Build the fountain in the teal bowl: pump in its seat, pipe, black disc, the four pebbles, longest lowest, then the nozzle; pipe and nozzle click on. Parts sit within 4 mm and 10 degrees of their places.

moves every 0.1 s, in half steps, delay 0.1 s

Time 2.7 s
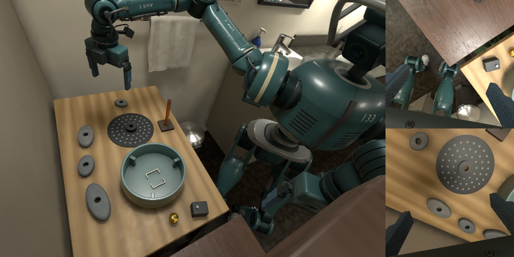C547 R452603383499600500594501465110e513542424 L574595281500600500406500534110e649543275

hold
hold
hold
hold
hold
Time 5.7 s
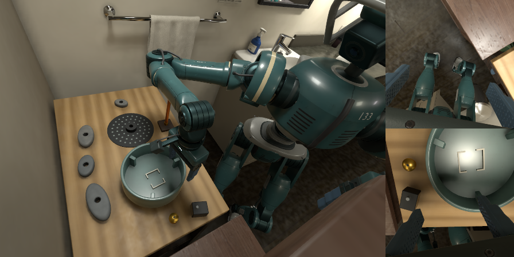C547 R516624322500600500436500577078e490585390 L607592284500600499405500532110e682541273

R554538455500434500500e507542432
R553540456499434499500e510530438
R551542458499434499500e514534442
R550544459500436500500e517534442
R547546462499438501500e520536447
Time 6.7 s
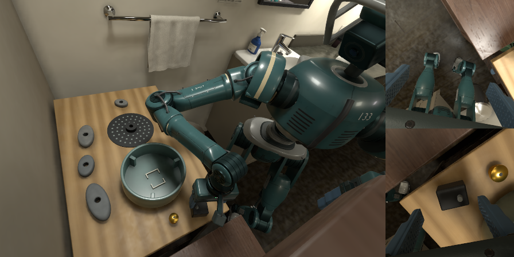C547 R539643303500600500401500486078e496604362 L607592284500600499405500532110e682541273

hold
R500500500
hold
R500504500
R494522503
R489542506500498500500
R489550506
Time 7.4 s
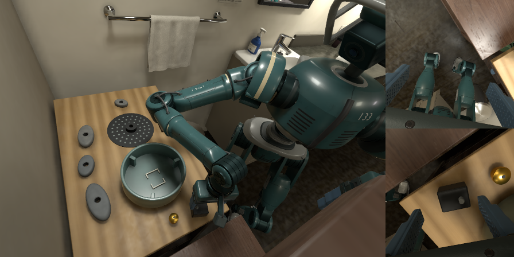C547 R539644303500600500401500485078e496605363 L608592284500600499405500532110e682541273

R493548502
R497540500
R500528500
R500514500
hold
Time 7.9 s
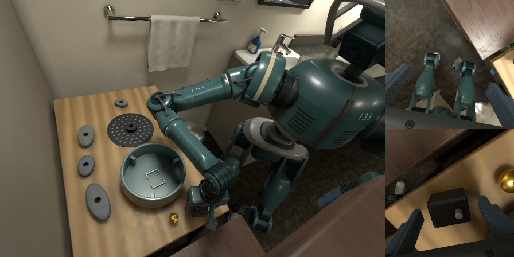C547 R537656304500600500401500484078e497608366 L608592284500600499405500532110e682541273

hold
hold
R500500500500500500460
R500500500500500500460
R500500500500500500460
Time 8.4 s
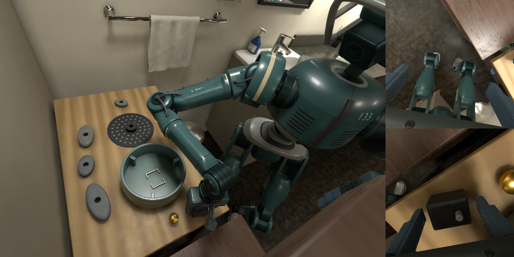C547 R537657304500600500401500484068e497608366 L608592284500600499405500532110e682541273

R500500500500500500460
R500500500500500500460
R500500500500500500490
R500488500500504500490
R499468501500510500490
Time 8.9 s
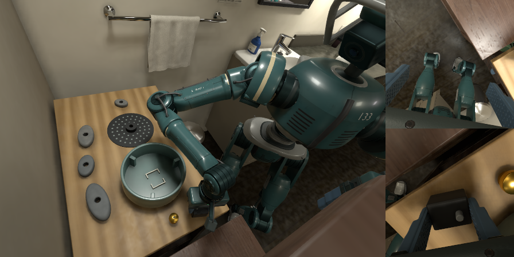C547 R537657304500600500401500484051e497608366 L608592284500600499405500532110e682541273

R494446503500520500500
R489430509500530500500
R481424515500536500500
R472424518500538500500
R464432523501538499500e479448527
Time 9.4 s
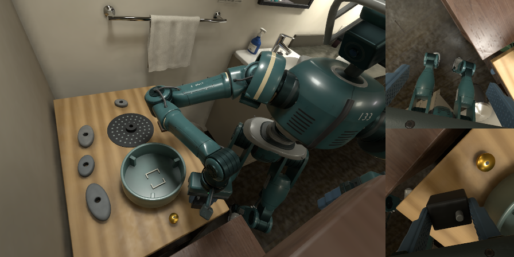C547 R534641306500600499400500508051e495603367 L608592284500600499405500532110e682541273

R455440529501540499500e477440542
R446452537501540501500
R439468541501538501500
R436488544500538500500
R434510542500540500500
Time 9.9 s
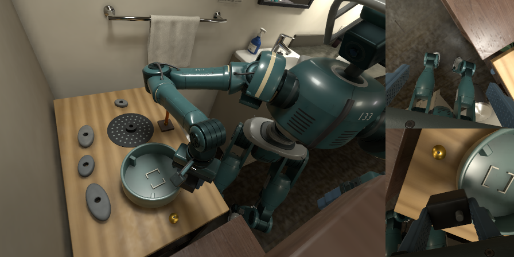C547 R521629315500600500409500542051e490590379 L608592284500600500405500532110e682541273

R437530540500540500500
R444544535500538500500
R451556531500538500500
R457562528500538500500
R465558522500534500500
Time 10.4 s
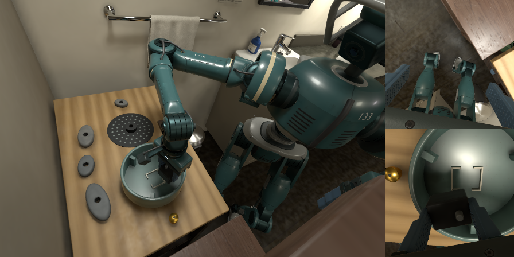C547 R506639324500600500430500571051e490579396 L608592284500600499405500532110e682541273

R476544516500526500500
R486530509500516500500
R493518504500510500500
R497510503
hold
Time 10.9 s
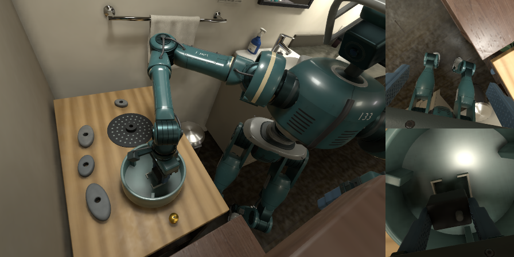C547 R502648327500600500443500582051e491577400 L608592284500600499405500532110e682541273

hold
hold
R493502499
R487506499
R487508499
R490508499
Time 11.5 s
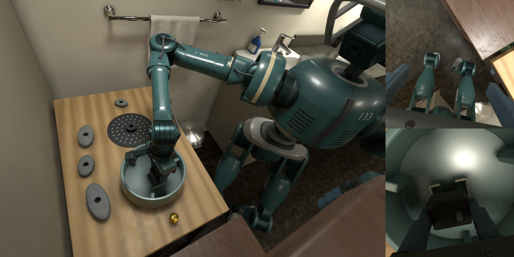C547 R500649327500600500443500582051e491577400 L607592284500600499405500532110e682541273

R493506499
R494508500
R497512500
R500516500
R500520500
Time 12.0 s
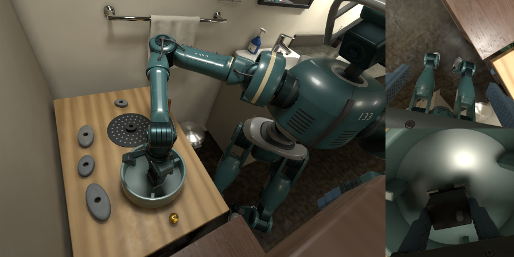C547 R498651327500600500443500582051e491577399 L608592284500600499405500532110e682541273

R500526500
R500528500
hold
hold
R501510501
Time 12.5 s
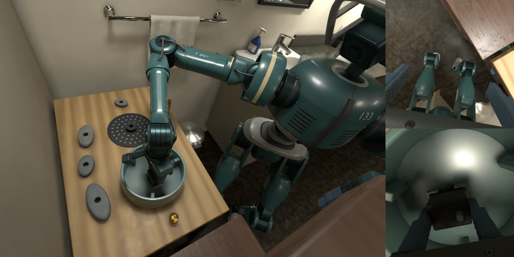C547 R498651327501600501444500583051e491578399 L608592284500600499405500532110e682541273

R501496501
R504486504
R509480505
R510484507
R509494505
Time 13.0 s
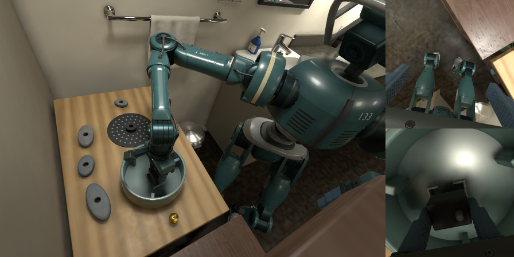C547 R499649328500600500443500582051e491576400 L608592284500600499405500532110e682541273

hold
hold
R500500500
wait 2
R497502497
R494506494
R491508495
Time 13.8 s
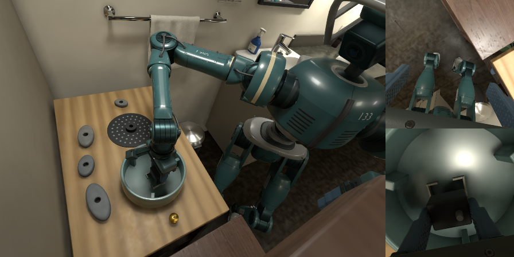C547 R500649328500600500443500582051e491576400 L608592284500600499405500532110e682541273

R491508495
R494506494
R497508497500502500500
R500512500
R500516500
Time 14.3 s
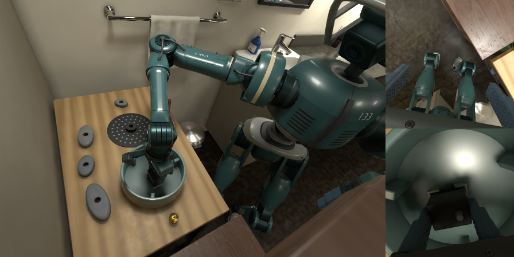C547 R498651327500600500443500582051e491578399 L607592284500600499405500532110e682541273

R500520500
R500526500
R500528500
hold
hold
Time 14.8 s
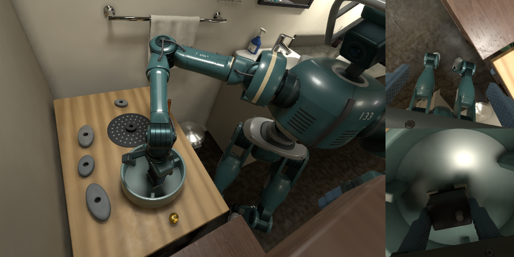C547 R498651327501600501444500583051e491578399 L608592284500600499405500532110e682541273

hold
R501510501
R501494501
R506486503
R509480505
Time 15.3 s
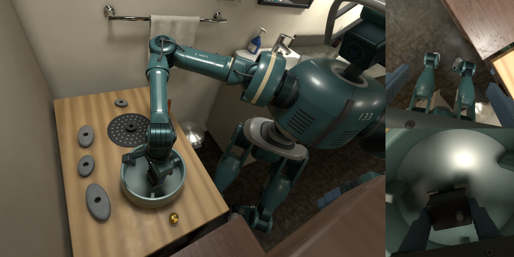C547 R498651327500600500444500583051e491578399 L607593284500600500405500532110e682542273

R510486507
R509494505
hold
hold
hold
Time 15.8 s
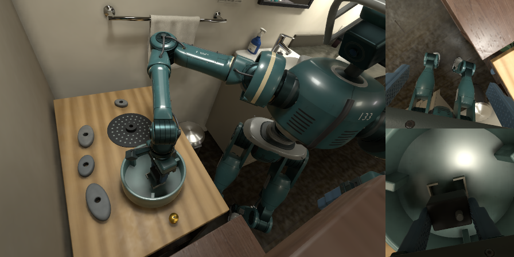C547 R500649328500600500444500583051e491576400 L607592284500600499405500532110e682541273

R496502499
R491506495500498500500
R491508495
R493506496
R494506497
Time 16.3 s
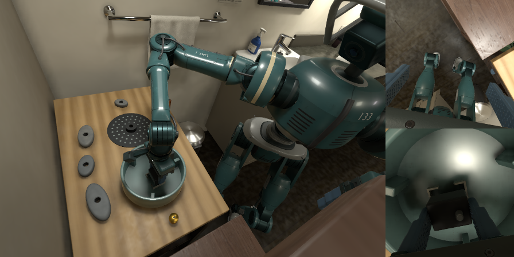C547 R499650328500600500443500582051e491577400 L607592284500600499405500532110e682541273

R496508496
R499512499
R500516500
R500518500
R500524500
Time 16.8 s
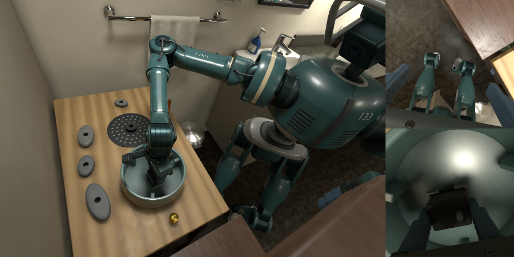C547 R498651327500600500443500582051e491578399 L608592284500600499405500532110e682541273

hold
hold
R500510500
R501494501
R504484504
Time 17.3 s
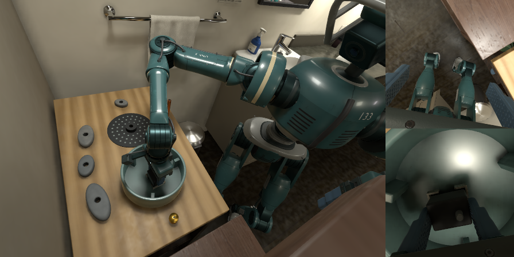C547 R498651327501600501443500582051e491578399 L608593284500600499405500532110e682541273

R506478506
R510486507
R509496505
hold
R501498501
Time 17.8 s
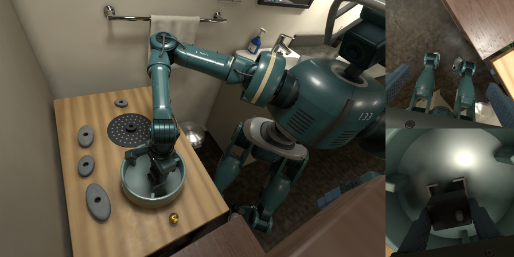C547 R500649328500600500443500582051e491576400 L608592284500600499405500532110e682541273

hold
hold
R496500496497500503500
R491500495496500507500
R491506495496500507500
R493510496496500507500
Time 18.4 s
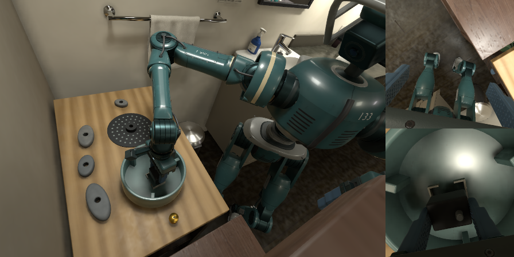C547 R499649328498600498443500582051e491576400 L607592284500600499405500532110e682541273

R496510496
R497504497497502503500
hold
hold
hold
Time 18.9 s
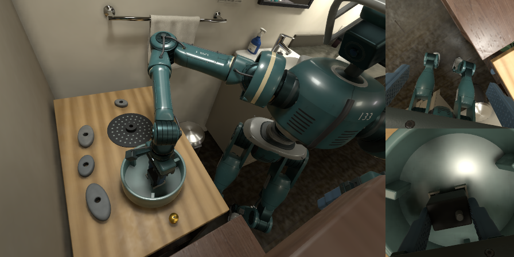C547 R498650327494600496444500583051e491576400 L607592284500600499405500532110e682541273

R500504500
R501508501
R501510501
R500510500
R500512500
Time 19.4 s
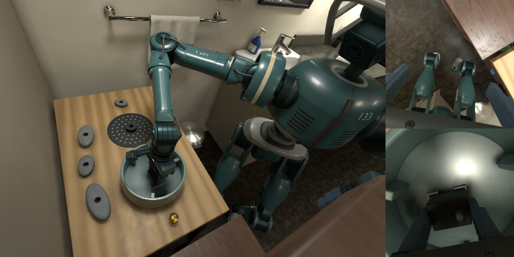C547 R498652327494600496444500583051e491576400 L607592284500600499405500532110e682541273

R500514500
hold
hold
hold
R500502500500498500518
R500496500
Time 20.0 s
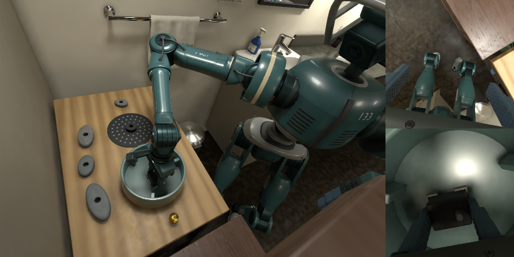C547 R498654327494600496444500583051e491577400 L608592284500600499405500532110e682541273

R501476501500492500500
R502454504499482501500
R499436513499464501500
R496426524499448501500
R494424536497438503500
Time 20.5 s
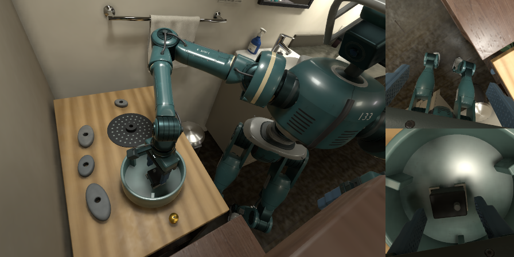C547 R498646328494600495433500574069e492572403 L608592284500600499405500532110e682541273

R492426543496436502500
R491432550497436500500e544430561
R489438555497436500500e551440565
R487444560497436500500e555452564
R487446565497436500500e559462565
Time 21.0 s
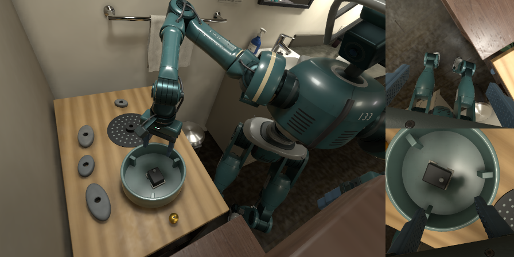C547 R496627340497599490404500527069e502554418 L608592284500600500405500532110e682541273

R489452570497434500500
R490458574497434500500
R490464577499436499500
R493470579499436499500
R498478584499436499500
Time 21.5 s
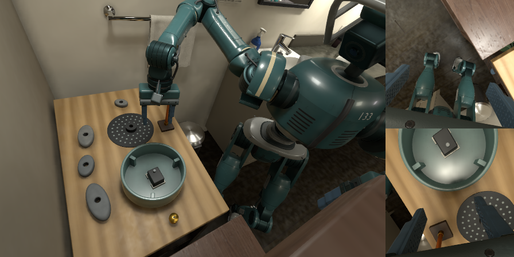C547 R494615358504599487404500470069e518547434 L608592284500600500405500532110e682541273

R502486585499434499500
R508494585499434499500e552522541
R516504585499436499500e553528540
R527514579499438499500
R534522569500440497500
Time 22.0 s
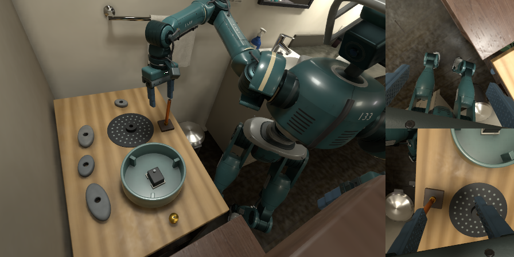C547 R495612380512599490436500423069e533552446 L607592284500600500405500532110e682541273

R534524549501452499500e535538525
R526520531501466499500e519566524 L500500500
R516514515500478500500e507564515
R509508508500488500500e502548507
Re502522504
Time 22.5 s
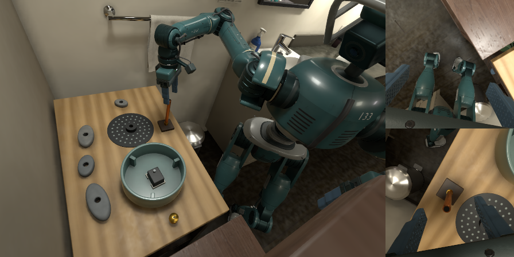C547 R503617391516599494469500405069e541564452 L608592284500600499405500532110e682541273

R501500501500498500500
hold
hold
R497520503501500499471e496520502
R494540506e499532504
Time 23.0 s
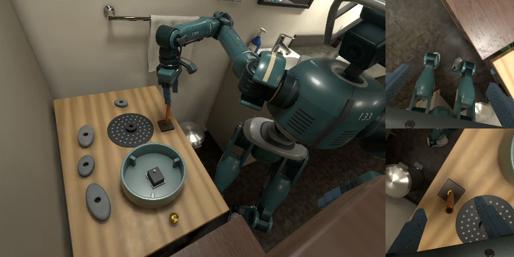C547 R503617392516598495472500404069e541567453 L608592284500600499405500532110e682541273

R494550506500500500500e500542503
R496546504e502538504
R499536501e501528499
R500526500e499508501
R500514500e500500500
